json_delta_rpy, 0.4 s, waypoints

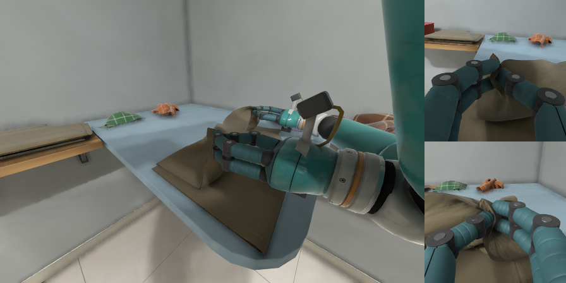R 732 -169 43, 63 78 5, 78 -63 2, 0, tips 0 -8 145, 12 5 146, -12 5 146. L 412 -15 68, 64 77 -3, 77 -64 1, 0, tips 0 8 145, 12 -4 146, -12 -5 146. Base. Head 0 25. Camera 193 3 169, 91 0 -42, 0 -100 0

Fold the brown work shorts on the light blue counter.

{"right": {"position": {"x": -2.8, "y": -7.3, "z": -12.2}, "rotation": {"roll": -0.4, "pitch": 1.6, "yaw": -0.4}, "thumb": {"thumb_x": 0.0, "thumb_y": 27.0, "thumb_z": -16.7}, "index": {"index_x": 0.0, "index_y": -20.9, "index_z": -11.8}, "middle": {"middle_x": 0.0, "middle_y": -20.8, "middle_z": -11.1}}, "left": {"position": {"x": 0.1, "y": -4.5, "z": 0.4}, "rotation": {"roll": -0.3, "pitch": 0.3, "yaw": 0.4}, "thumb": {"thumb_x": 0.0, "thumb_y": -27.7, "thumb_z": -17.4}, "index": {"index_x": 0.0, "index_y": 21.7, "index_z": -12.4}, "middle": {"middle_x": 0.0, "middle_y": 20.6, "middle_z": -11.1}}, "base": {"forward": 0.1, "left": 0.0, "turn_left": 0.0}, "head": {"pan": 0.1, "tilt": 0.0}}
